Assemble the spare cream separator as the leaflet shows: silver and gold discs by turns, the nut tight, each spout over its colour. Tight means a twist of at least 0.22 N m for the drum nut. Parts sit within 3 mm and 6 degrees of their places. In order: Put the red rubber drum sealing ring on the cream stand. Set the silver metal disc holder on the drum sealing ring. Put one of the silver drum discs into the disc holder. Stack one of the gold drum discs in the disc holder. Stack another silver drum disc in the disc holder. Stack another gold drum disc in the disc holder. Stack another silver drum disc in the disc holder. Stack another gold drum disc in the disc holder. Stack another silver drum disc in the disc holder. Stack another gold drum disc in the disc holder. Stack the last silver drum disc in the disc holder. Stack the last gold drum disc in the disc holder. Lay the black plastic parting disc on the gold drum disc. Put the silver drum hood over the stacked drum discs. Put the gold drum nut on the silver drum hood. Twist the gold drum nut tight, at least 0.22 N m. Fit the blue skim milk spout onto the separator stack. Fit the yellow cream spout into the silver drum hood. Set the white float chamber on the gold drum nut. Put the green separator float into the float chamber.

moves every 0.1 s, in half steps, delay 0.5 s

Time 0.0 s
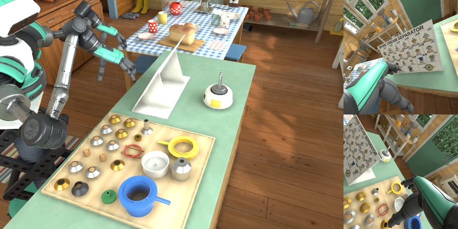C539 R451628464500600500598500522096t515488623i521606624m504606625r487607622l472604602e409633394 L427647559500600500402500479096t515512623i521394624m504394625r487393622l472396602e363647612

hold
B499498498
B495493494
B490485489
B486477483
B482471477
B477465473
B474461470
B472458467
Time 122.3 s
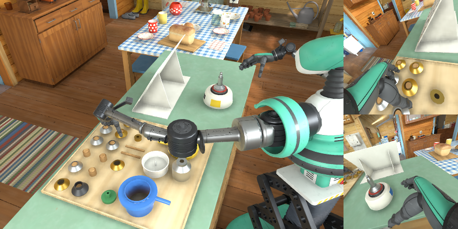C539 R603681563444565449431497572096t515488623i521606624m504606625r487607622l472604602e705677514 L440699474519598509542500409056t515501625i515403626m506456575r491460566l479461560e509648403

L504508502t500499498i500501497l501500500
L512524503
L516538503
L514544503m500500501
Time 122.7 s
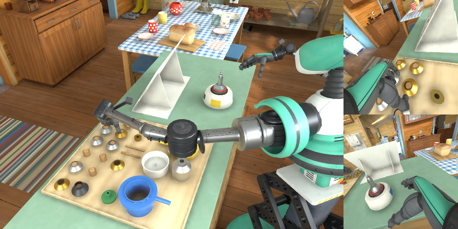C539 R602681563444565449431497572096t515488623i521606624m504606625r487607622l472604602e705677514 L440699474519598509542500409040t515491616i515415618m506456575r491460566l479461560e509648403

L510540503
L504532502
L502520500
hold
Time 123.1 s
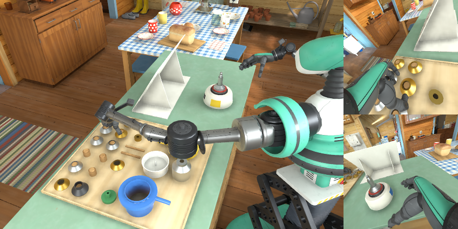C539 R603681563444565449431497572096t515488623i521606624m504606625r487607622l472604602e705677514 L442702475519598509542500409038t515489614i515417615m506456574r491460566l479461560e510649402

hold
hold
Lt500497496i500503496
Lt501492493i501508493
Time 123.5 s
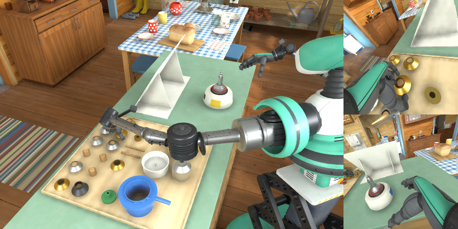C539 R602681563444565449431497572096t515488623i521606624m504606625r487607622l472604602e705677514 L443710475520598509542500409038t515490614i515417615m506456575r491460566l479461560e510650401

Lt500496499i500501500
Li500501502m500500498r499500499l500500499
Lt500498503i500503502m500500497r500500497l500500497
Lt500494499i501507498m500500497
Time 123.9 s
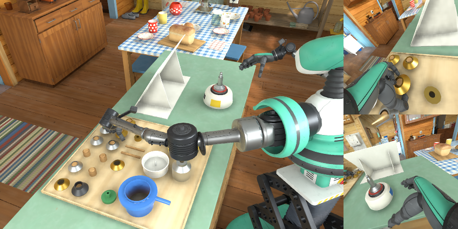C539 R603681563444565449431497572096t515488623i521606624m504606625r487607622l472604602e705677514 L443710475519598509542500409038t515490614i515417615m506456575r491460566l479461560e510650401

Li501506497m500500497r500500497l501500497
Lt501500495i500499496m500500502r500500503l500500502
Li500498497
Li500501498
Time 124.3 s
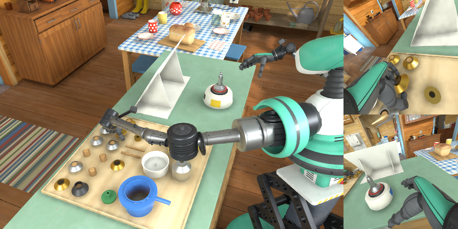C539 R603681563444565449431497572096t515488623i521606624m504606625r487607622l472604602e705677514 L443710475519598509542500409032t515485611i515420613m506456574r490460566l479461559e510650401

Lt500498499
Lt500498499i500502499
Lt500495499i500504499m500500499r500499498l500500499
Lt500501500i500501500m500500501r499500500l500500501
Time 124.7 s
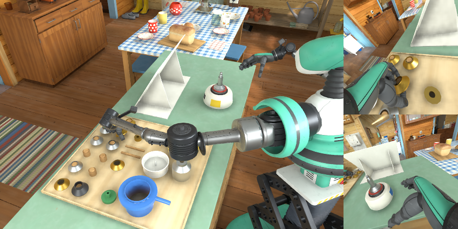C539 R603681563444565449431497572096t515488623i521606624m504606625r487607622l472604602e705677514 L443710475519598509542500409025t516481609i516425609m506457572r490460564l479461558e510650401

Lt500499500i500503500m500500499r500500499l500499500
Lt500503500i499495500m500500501r500500501l500500501
Lt499508505i498489505
Lt499513512i498483514
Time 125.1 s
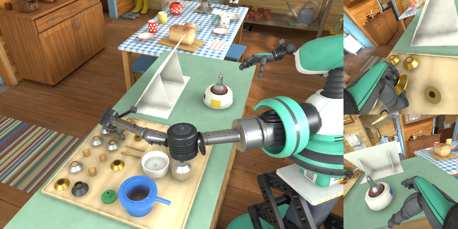C539 R602681563444565449431497572096t515488623i521606624m504606625r487607622l472604602e705677514 L443710475519598509542500409024t516480606i517427607m506456574r490460566l479461559e510650401

Lt499512512i499488512
Lt499507508
Lt498502503
L500502500t498499501i500498501
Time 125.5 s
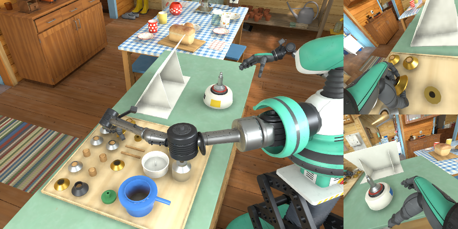C539 R603681563444565449431497572096t515488623i521606624m504606625r487607622l472604602e705677514 L443710475519598509542500409022t516480606i517429607m506456573r490460566l479461559e510650401

L500490500
L500476500t499500500i500501500
L496464498t501501500i500501500
L492460497
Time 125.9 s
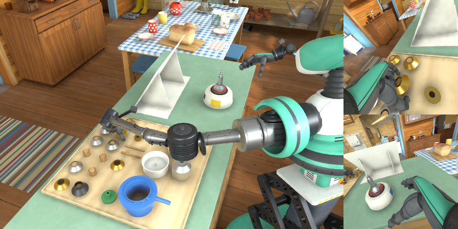C539 R603681563444565449431497572096t515488623i521606624m504606625r487607622l472604602e705677514 L443709475519598509543500410044t515494619i515413621m506456574r490460566l479461560e510650401

L486468493
L482478493
hold
L496496498
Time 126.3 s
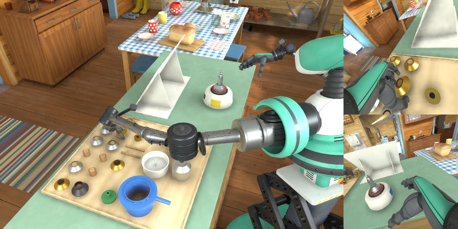C539 R602681563444565449431497572096t515488623i521606624m504606625r487607622l472604602e705677514 L443706475520598509542500409043t514493620i515412621m506456574r490460566l479461560e510650401

hold
hold
L500500500
hold
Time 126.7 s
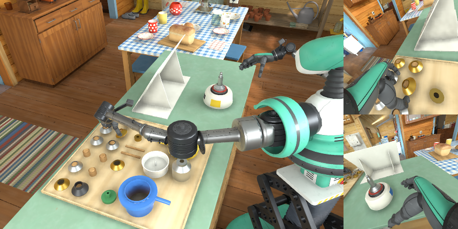C539 R603681563444565449431497572096t515488623i521606624m504606625r487607622l472604602e705677514 L440701474519598509543500409044t515493620i515413621m506456574r490460566l479461560e510649402

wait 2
L513498487
L524496474
L532494462
L534496464
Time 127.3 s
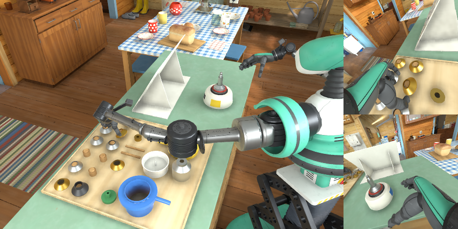C539 R603681563444565449431497572096t515488623i521606624m504606625r487607622l472604602e705677514 L440701474519598509542500409044t515494620i515413621m506456574r490460566l479461560e509649403

L523506476500500500500
L511514491
L506514500
L508508497
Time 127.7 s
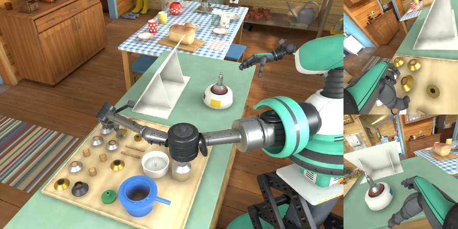C539 R602681563444565449431497572096t515488623i521606624m504606625r487607622l472604602e705677514 L443700470519598509543500410044t515494620i515413621m506456574r490460566l479461560e510648398

L510502497
L512502497
L512502499
L512500499
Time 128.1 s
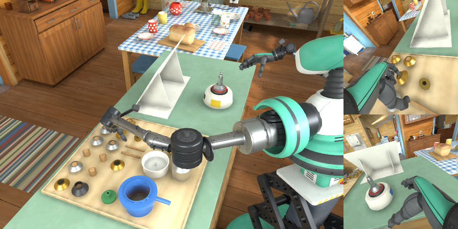C539 R603681563444565449431497572096t515488623i521606624m504606625r487607622l472604602e705677514 L447702466519598509543500410044t515494620i515413621m506456574r490460566l479461560e512646390

L510492499i501501500
L504486502
L493480511i502503500
L477482518
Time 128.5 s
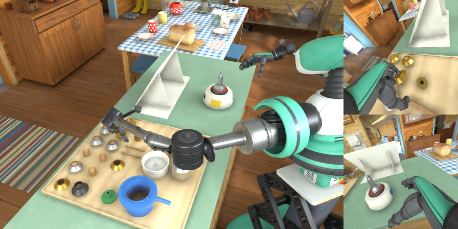C539 R603681563444565449431497572096t515488623i521606624m504606625r487607622l472604602e705677514 L449702466519598509543500410044t515494620i515412621m506456574r490460566l479461560e513645388

L466488526
L458496531
L462498529
L471498522
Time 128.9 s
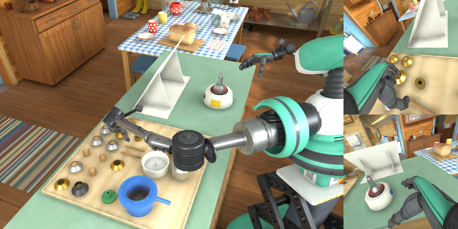C539 R602681563444565449431497572096t515488623i521606624m504606625r487607622l472604602e705677514 L450701466519598509543500410044t515494620i515413621m506456574r490460566l479461560e513644386

L485498511
hold
hold
hold
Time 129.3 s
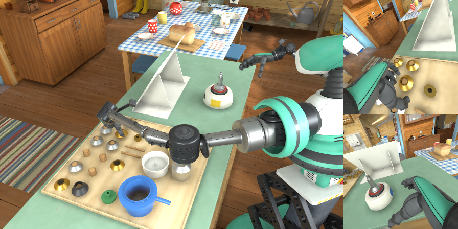C539 R603681563444565449431497572096t515488623i521606624m504606625r487607622l472604602e705677514 L444699471519598509542500409044t515494620i515413621m506456574r490460566l479461560e511647396

hold
L500498500t500498498i499502496
Lt500495492i499505492
Lt500495493i500504494
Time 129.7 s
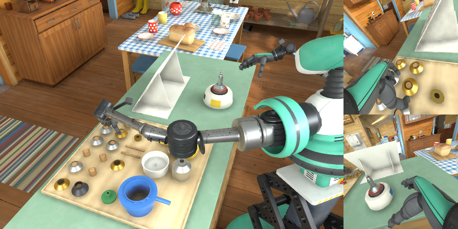C539 R603681563444565449431497572096t515488623i521606624m504606625r487607622l472604602e705677514 L440699474519598509542500409044t515494620i515413621m506456574r490460566l479461560e509649403

Lt501494499i501505500m500500499r500500499l500500499
L502502500t500499498i500500499m501500500r499500500l501500500
L504512504t500497499i500503498m500500499r500500499l500500499
L510522505t500494498i501506497m500500497r500500497l500500498
L515532509t500502499i500498500m499500500r500500501l500500501
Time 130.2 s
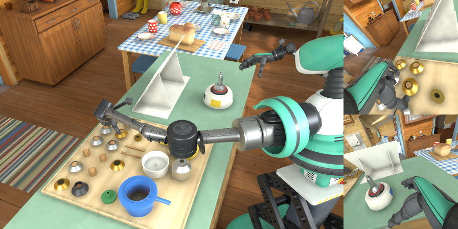C539 R603681563444565449431497572096t515488623i521606624m504606625r487607622l472604602e705677514 L440699474519598509543500409040t515491618i515416617m506456574r490460566l479461560e509649402

L515536509i500496500m500500501r500500501l500500501
L511536507m500500502
L504530504
L502524500
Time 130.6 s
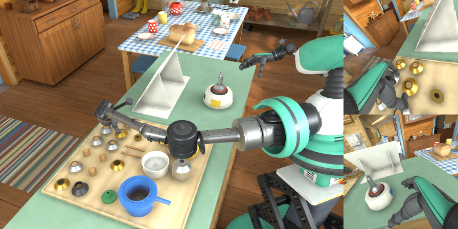C539 R603681563444565449431497572096t515488623i521606624m504606625r487607622l472604602e705677514 L440699474519598509543500410034t515487613i515420614m507456574r490460566l479461559e510649402

L500516500
hold
L500504500
Lm500500501
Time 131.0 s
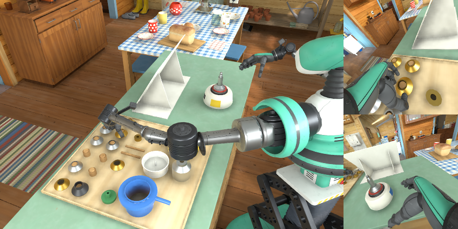C539 R603681563444565449431497572096t515488623i521606624m504606625r487607622l472604602e705677514 L443707476519598509543500410035t515488612i515418613m506456574r490460566l478461560e510650401

Lt500499500
Lt499499500
hold
L500502500
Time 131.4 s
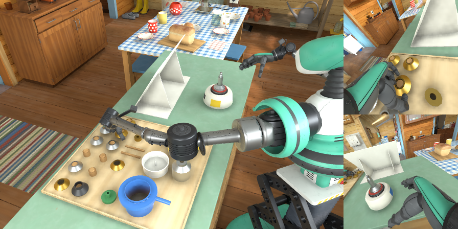C539 R603681563444565449431497572096t515488623i521606624m504606625r487607622l472604602e705677514 L443710476519598509543500410037t515489612i515418613m506456574r490460566l478461560e510651402

L500498500m500500502
L500494500t499499499
L500494498
L502496496
L502502498500502500500m500500499
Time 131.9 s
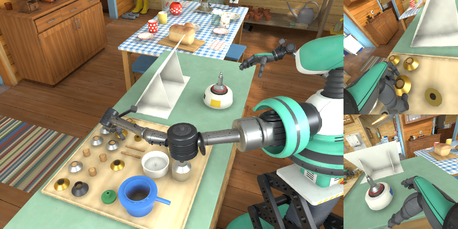C539 R603681563444565449431497572096t515488623i521606624m504606625r487607622l472604602e705677514 L443710476519598509543500410036t516489612i515418613m506456574r490460566l478461560e510651402

L502506500t501500501
L500506500
hold
hold
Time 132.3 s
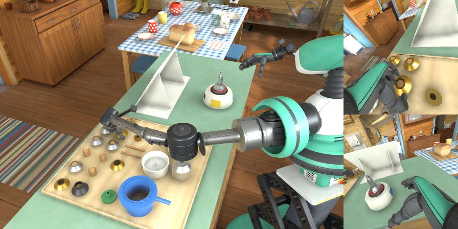C539 R602681563444565449431497572096t515488623i521606624m504606625r487607622l472604602e705677514 L443709476519598509543500410036t514488611i515418613m506456575r490460566l478461560e510651401

hold
hold
Li501505495
hold
Li501504496
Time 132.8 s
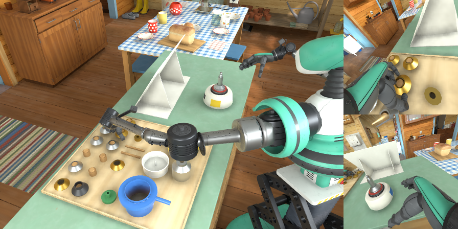C539 R603681563444565449431497572096t515488623i521606624m504606625r487607622l472604602e705677514 L443710475519598509542500409036t515488612i515418613m506456574r490460566l478461560e510651402

Li500503499
Lt500497500i500501500
Lt500494499i500503499m500500498r500500498l501500498
Lt500491499i500505499m500500497r500500497
Lt500492499m500500497l501499497
Lt500493498i501506498m500500497r500500497
Lm500500497r500500497l501500497
L500498500m500500497r500500497l500500498
L500492500t500494500m500500497r500500497l500500498
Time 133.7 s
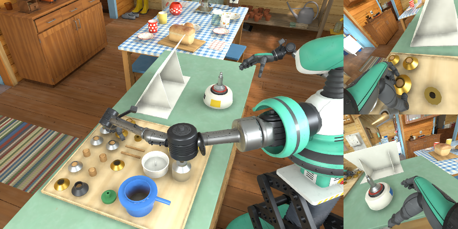C539 R603681563444565449431497572096t515488623i521606624m504606625r487607622l472604602e705677514 L443710475519598508542500409033t515487612i516422608m506456573r490460566l478461559e510651402

L500482500m500500497r500499497l500500498
L500470500t500493498i501507498m500500497l500499498
L500460500
L500460500m500499498r499499498l500499498
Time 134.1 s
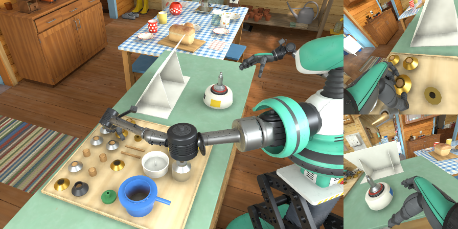C539 R603681563444565449431497572096t515488623i521606624m504606625r487607622l472604602e705677514 L443710475519598508542500409031t516486611i516423608m506456569r490460562l479460556e510651402

L500468500
L500482500
L500492500m500499499r500498499l500499499
hold
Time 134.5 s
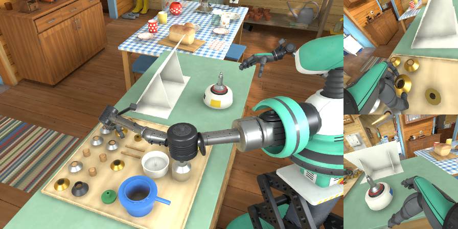C539 R602681563444565449431497572096t515488623i521606624m504606625r487607622l472604602e705677514 L443706475519598509542500409031t516486611i516423608m506456565r490459558l479460553e510650401

hold
L518492499
L538484499
L566478500498502500500
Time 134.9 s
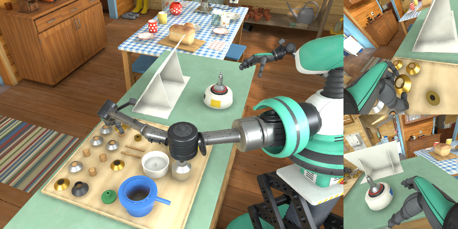C539 R603681563444565449431497572096t515488623i521606624m504606625r487607622l472604602e705677514 L443700476519598509542500409032t516486610i516423608m506455564r490459556l478459551e510649400

L590478500498504500500
L606476503498506500500e521478430
L611474509498506498500
L611474515498506498500
